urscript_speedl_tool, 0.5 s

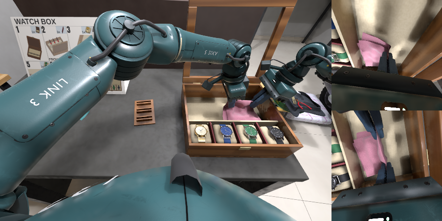R 335 386 374, -36 93 2, 0 -2 100, 3. L 247 383 371, 29 96 3, 1 -3 100, 4. Base. Head 6 49. Camera 434, 0 75 66, 100 0 0

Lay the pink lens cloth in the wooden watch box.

speedl(in_tool([-0.007, 0.011, 0.022, -0.07, 0.00, -0.03]), a=5) # right
rq_move(241) # right
speedl(in_tool([0.007, 0.011, 0.023, -0.07, -0.01, 0.02]), a=5) # left
rq_move(241) # left
set_base([0.000, 0.000, 0.000])
set_head([0.00, 0.00])
